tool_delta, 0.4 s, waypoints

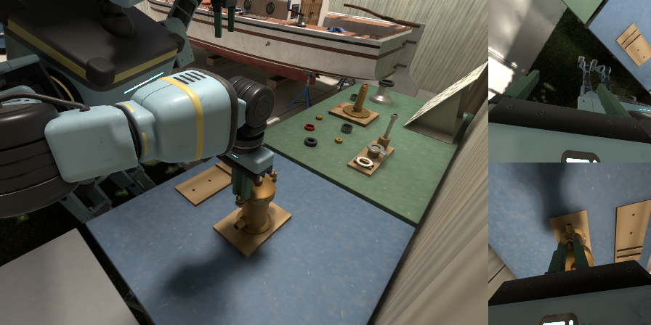R 15 384 408, 0 100 0, -73 0 69, 15. L -57 169 980, 0 100 0, -30 0 -95, 110. Base. Camera 536, 3 60 80, 100 -5 0

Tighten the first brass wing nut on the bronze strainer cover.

R500499500500500569485 L500500500 B500500500
